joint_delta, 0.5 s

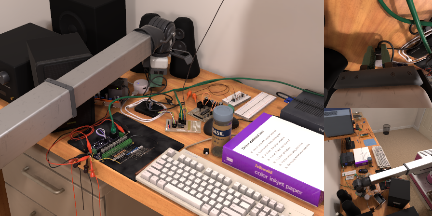R joints 85 92 345 332 4 -96 -130, 64 -1198 783, 6 8 -99, -72 70 1, 18. Camera -924 -2 1661, 53 -66 -53, -78 -63 1

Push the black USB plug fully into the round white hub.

R500493501501500507499501
